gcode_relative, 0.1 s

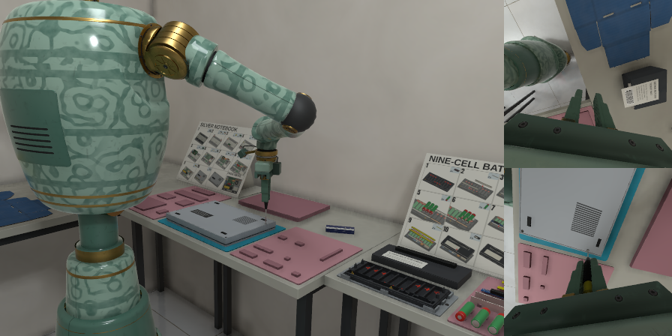R 388 -315 118, 0 0 -100, 98 18 0, 12. L 264 387 199, 1 0 -100, 76 64 1, 22. Base. Camera -789 -831 506, 88 42 -22, 43 -90 1

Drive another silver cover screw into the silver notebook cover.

T1 G91 G1 X-0.3 Y-0.2 Z1.0 A-0.1 B0.3 C12.2 S0.4
